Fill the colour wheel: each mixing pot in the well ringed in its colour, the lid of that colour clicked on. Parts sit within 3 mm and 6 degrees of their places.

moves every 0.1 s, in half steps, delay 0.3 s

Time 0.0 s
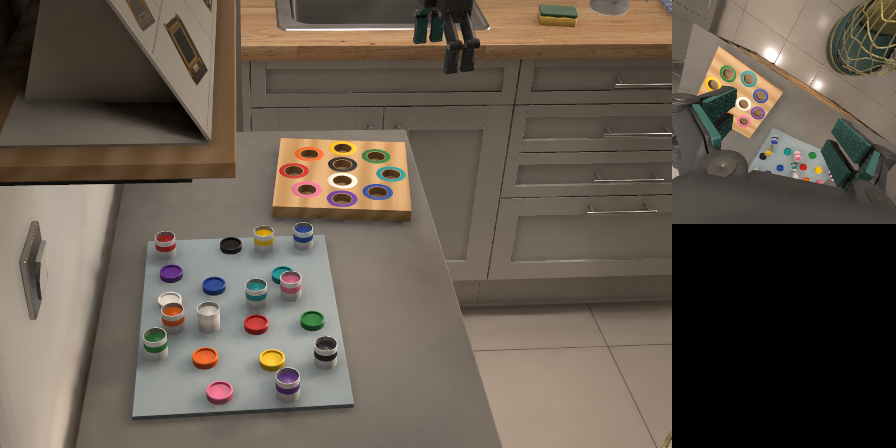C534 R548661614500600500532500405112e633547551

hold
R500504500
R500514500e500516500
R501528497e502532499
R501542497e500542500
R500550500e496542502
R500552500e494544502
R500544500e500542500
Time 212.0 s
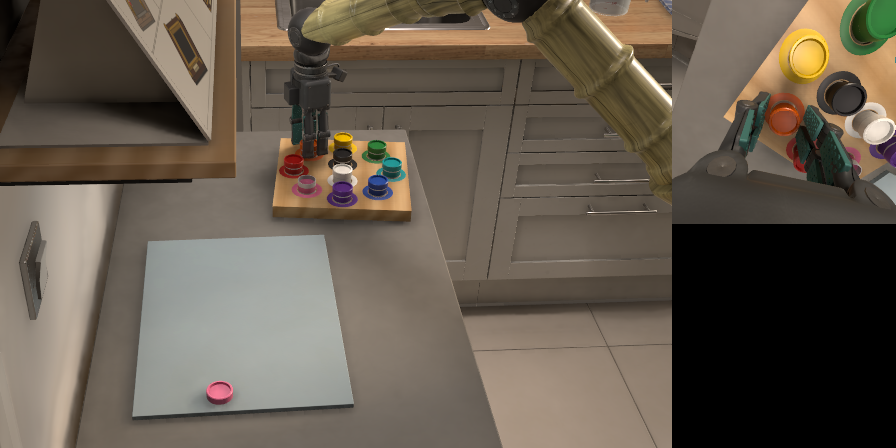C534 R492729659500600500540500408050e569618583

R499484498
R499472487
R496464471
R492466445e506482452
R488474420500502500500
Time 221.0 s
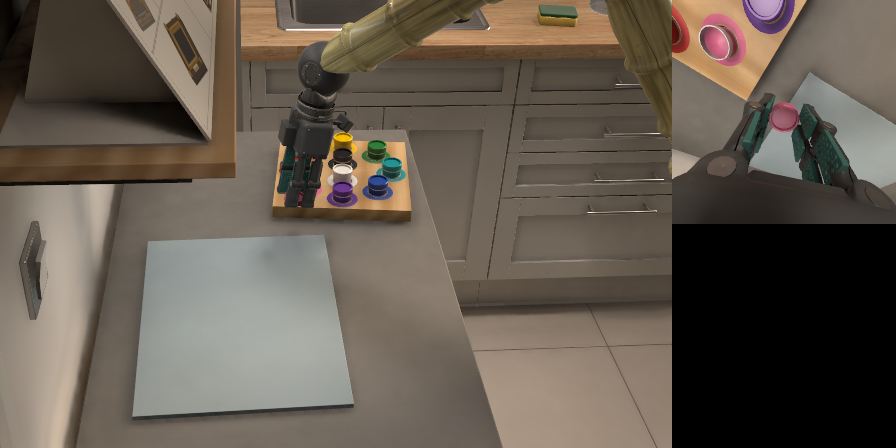C534 R489719603481598493532500405035e593595571

R514504559
R510508539e502506525
R507510525501500502500e498506516
R503508512
R502504504
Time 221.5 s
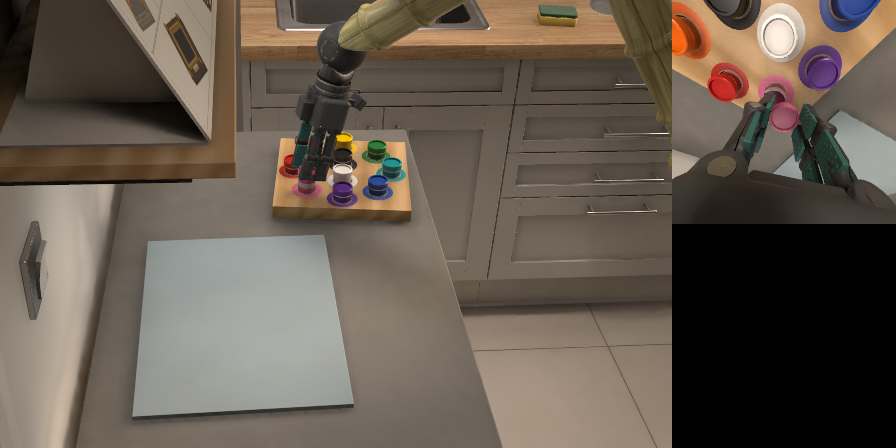C534 R494720624478597492532500405035e596596586

R500502500
hold
hold
hold
hold
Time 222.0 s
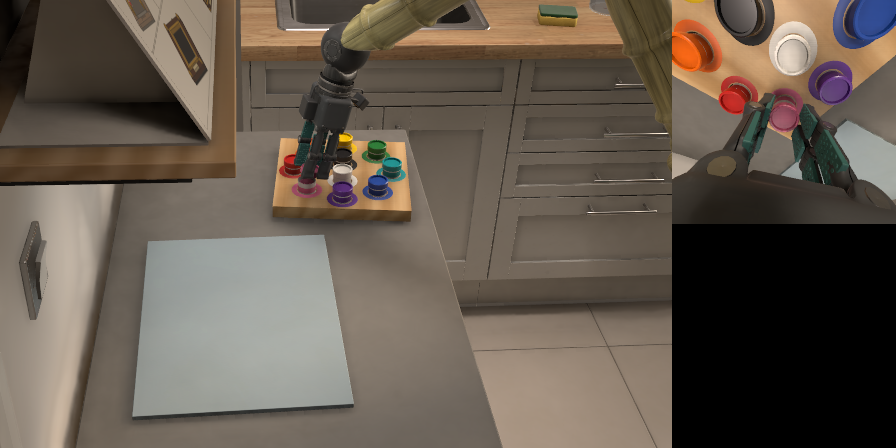C534 R494722627477597493532500405035e596597587

hold
R499510498
R497520497
R492518497
R490508496499500498500
R491502495503500488500
R494502496509500476500
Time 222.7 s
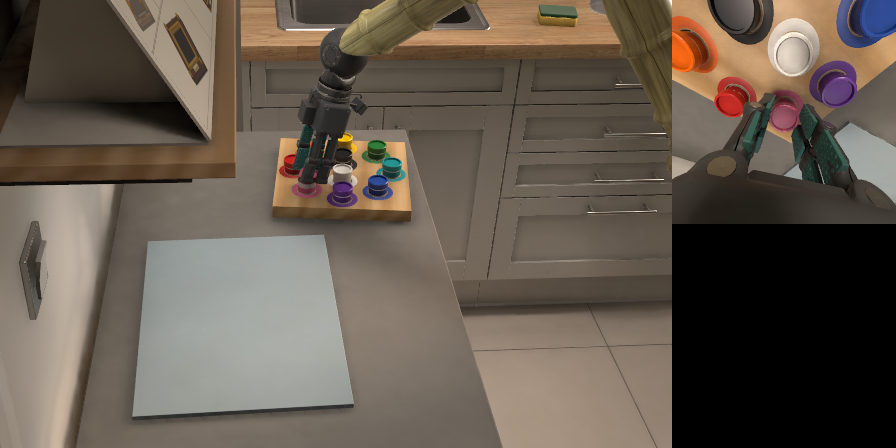C534 R493725626477597493532500405035e594598588

R494504496511500469500
R495506498512500471500
R500512500506500482500
R502518499
R504524500
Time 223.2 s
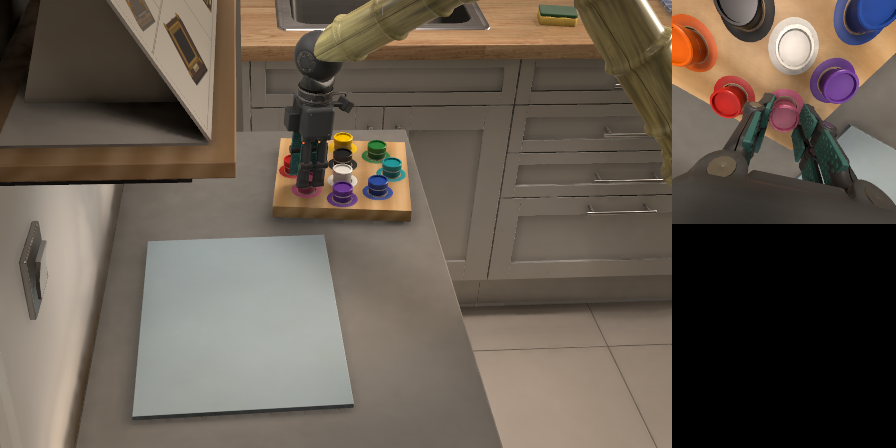C534 R492726626497600499532500405035e581604575

R504530500
R503530501
hold
R503528501499500498500
hold
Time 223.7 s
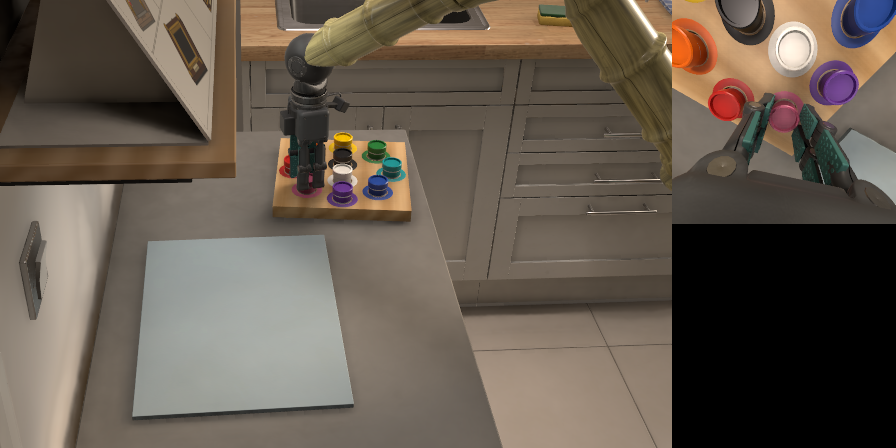C534 R492727625499600500532501405035e579605575

R502524499
R502514499
R502502499499500498515
R503498501
hold
hold
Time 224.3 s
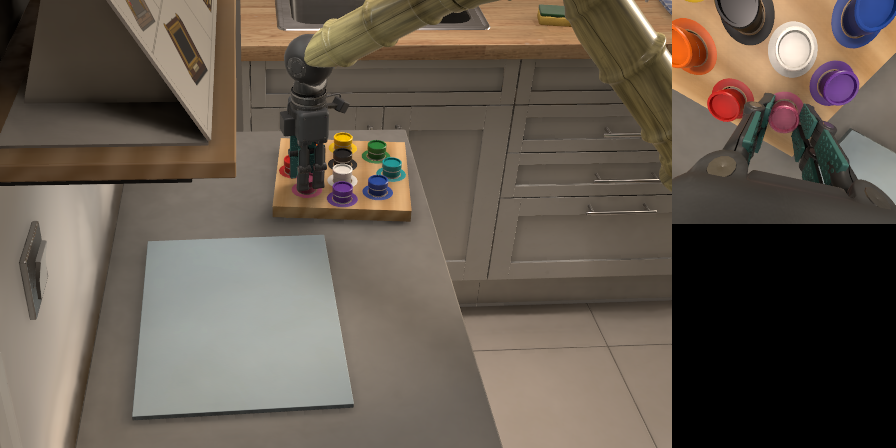C534 R492727626500600500532500405040e580605574

R501496497
R499492498
R499484498e502496488
R502468499
R502452499
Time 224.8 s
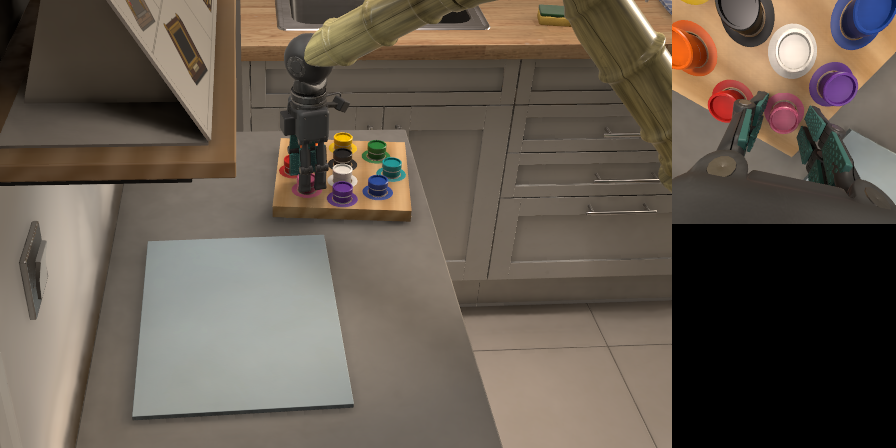C534 R492727626500600500532500405050e580605574

R506430504
R512416508
R521406513
R533408521500500500540
R552422536500500500540e554468503
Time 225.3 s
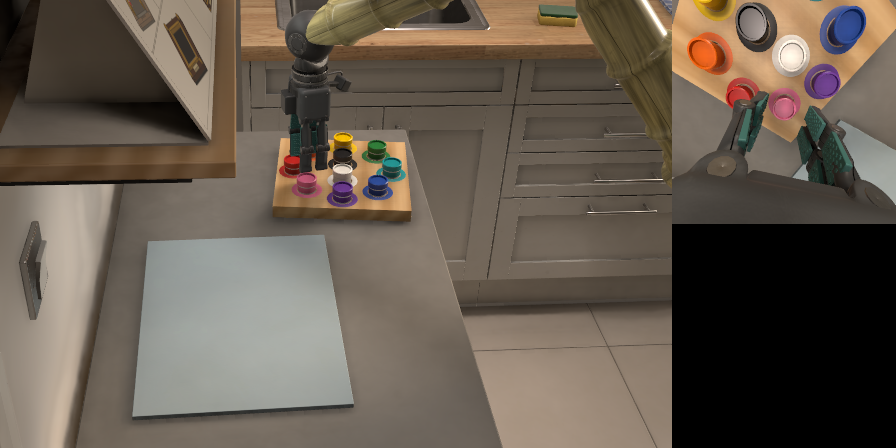C534 R494709627500600500532500405050e586600572

R569446549500500500540
R575472553499500498540
R574490551499500498523
R565500544e530484509
R552502534e506492482
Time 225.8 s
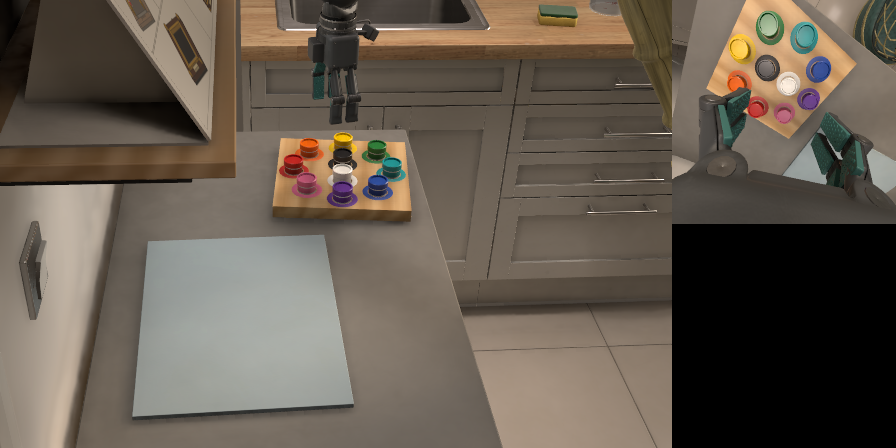C534 R508694637499600500532500405103e601591575

R538500523e495498472
R526498515502500499500e493500479
R518498512e492502482
R509500507e488504483
hold
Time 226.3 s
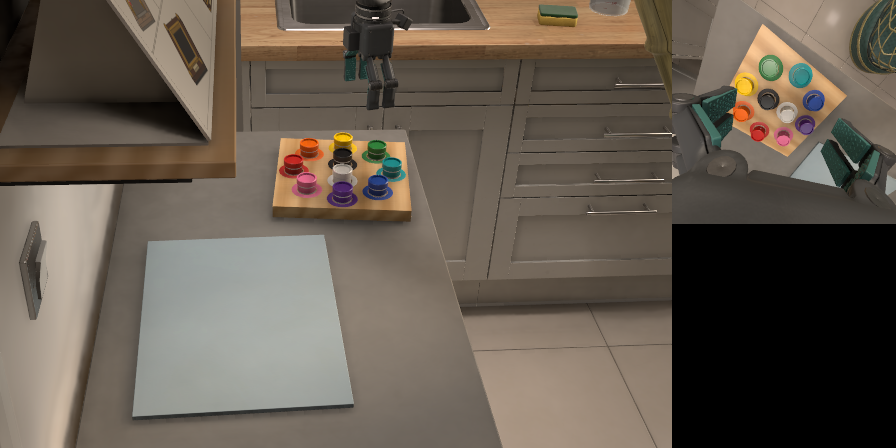C534 R521694646499600500532500405111e604589573

hold
hold
hold
hold
hold
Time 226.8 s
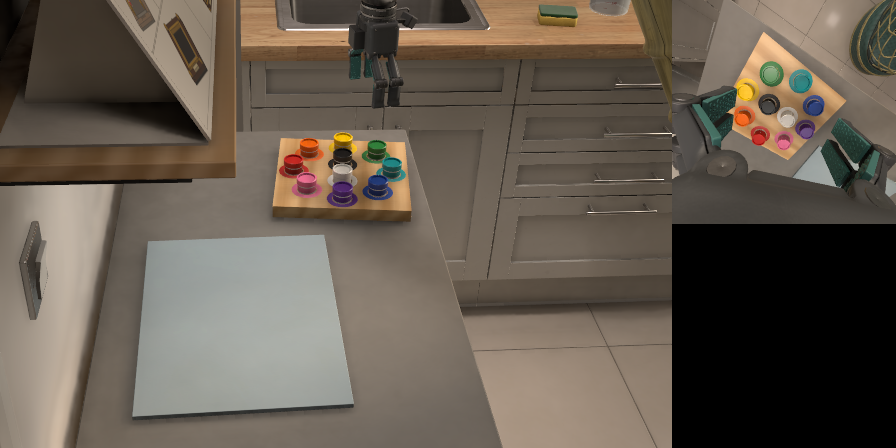C534 R522694647500600500532500405111e603590571

hold
hold
hold
hold
hold
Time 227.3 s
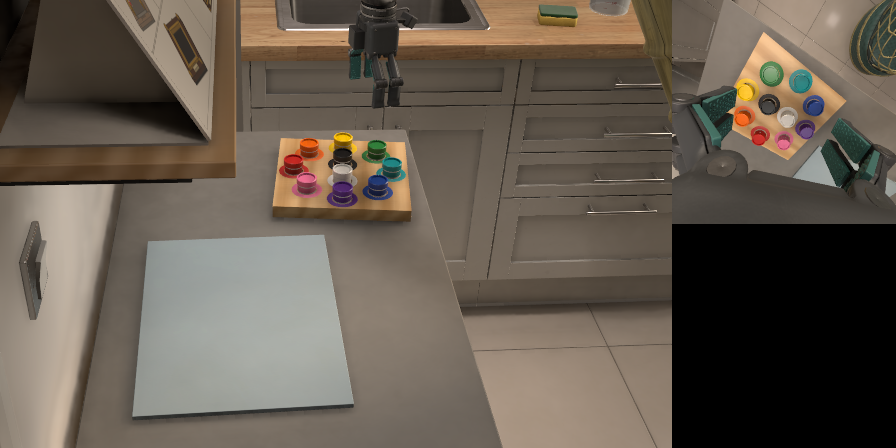C534 R522694646500600500532500405111e603590571

hold
hold
hold
hold
hold
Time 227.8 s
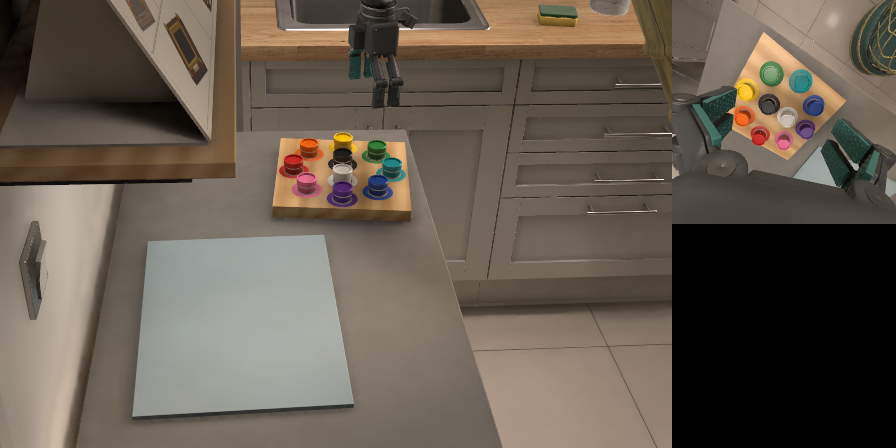C534 R522694646500600500532500405111e603590571

done
